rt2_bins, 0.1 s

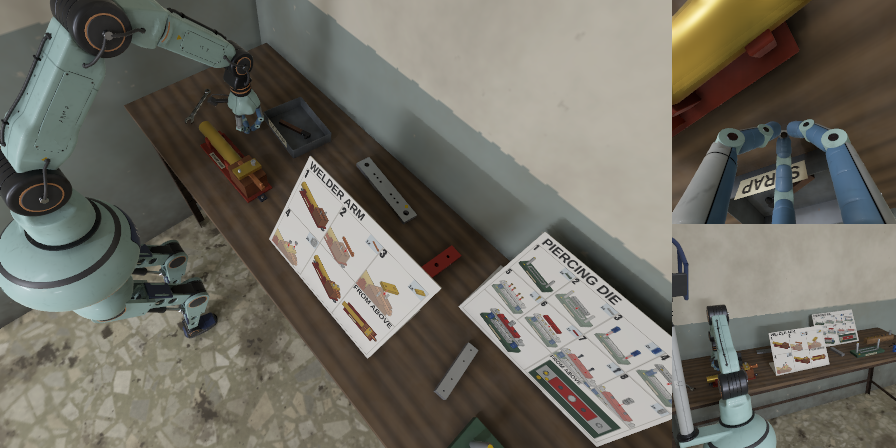R 516 78 42, -1 0 -100, 84 54 -1, 9, tips 0 -12 146, 11 6 146, -10 6 147. Base. Camera 213 -737 930, 32 36 -88, 81 -59 6

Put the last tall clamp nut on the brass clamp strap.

0 127 126 146 128 128 142 255 128 128 128 128 128 128 128 128 128 128 128 128
